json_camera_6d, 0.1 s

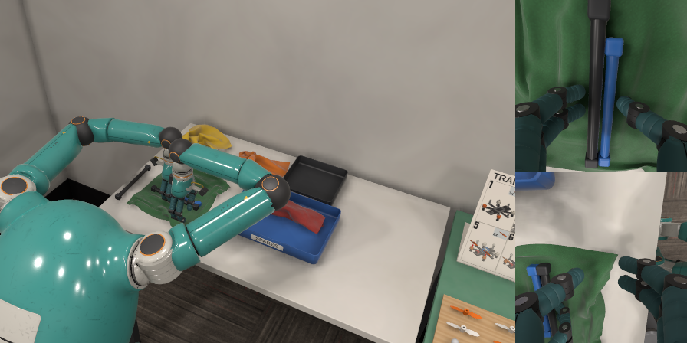R -225 125 1536, -5 78 63, -42 55 -72, 36, tips 0 -27 145, 12 27 147, -12 26 147. L -280 77 1684, -5 77 64, 47 -54 69, 33, tips 0 26 146, 12 -25 147, -12 -25 147. Base. Camera 1163, 5 -77 -64
{"right": {"position": [-0.225, 0.125, 1.536], "rotation": [0.904, 0.301, -0.303, -0.425, 0.552, -0.718], "gripper": 0.036, "thumb": [0.000, -0.027, 0.145], "index": [0.012, 0.027, 0.147], "middle": [-0.012, 0.026, 0.147]}, "left": {"position": [-0.280, 0.077, 1.684], "rotation": [-0.879, -0.335, 0.340, 0.475, -0.545, 0.691], "gripper": 0.033, "thumb": [0.000, 0.026, 0.146], "index": [0.012, -0.025, 0.147], "middle": [-0.012, -0.025, 0.147]}, "base": [0.000, 0.000, 0.000]}

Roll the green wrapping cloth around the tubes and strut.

{"right": {"position": [-0.226, 0.125, 1.536], "rotation": [0.904, 0.301, -0.303, -0.425, 0.552, -0.718], "gripper": 0.036, "thumb": [0.000, -0.028, 0.145], "index": [0.012, 0.026, 0.147], "middle": [-0.012, 0.026, 0.147]}, "left": {"position": [-0.280, 0.075, 1.682], "rotation": [-0.880, -0.333, 0.339, 0.473, -0.545, 0.693], "gripper": 0.034, "thumb": [0.000, 0.026, 0.146], "index": [0.012, -0.025, 0.147], "middle": [-0.012, -0.024, 0.147]}, "base": [0.000, 0.000, 0.000]}
